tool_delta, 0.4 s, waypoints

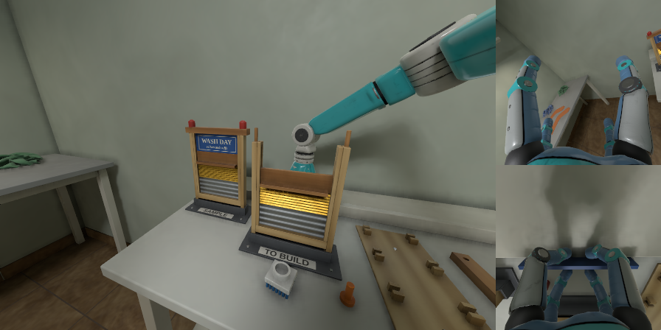R 181 275 518, -1 100 0, 41 0 -91, 32, tips 0 -23 123, 23 0 123, 0 23 123, -22 0 123. L -471 -212 -38, -23 8 97, 97 -8 24, 126, tips 0 73 123, 73 0 123, 0 -73 123, -73 0 123. Base. Head -34 17. Camera 321, 0 30 96, 100 0 0

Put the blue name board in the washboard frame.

R500501500500500500488t500507500i494500500m500494500r508500500 B500500500
